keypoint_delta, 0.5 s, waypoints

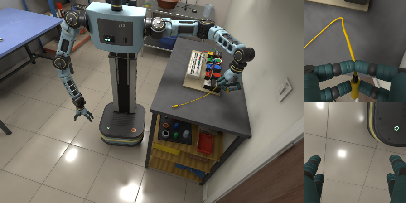R -463 1163 878, 0 100 0, 100 0 -4, 112, tips 19 -66 131, 19 66 131, -19 66 131, -19 -66 131. L 471 599 710, 1 100 1, 99 -1 -15, 0, tips 19 4 107, 19 -6 107, -19 -11 107, -19 11 108. Base. Camera 1612, 7 72 69, 100 -9 0

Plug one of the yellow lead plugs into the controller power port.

R500500500t500500500i500500500m500500500r500500500 L335486539499500510501499516t500489492i500515486m500518485r500482486 B500500500
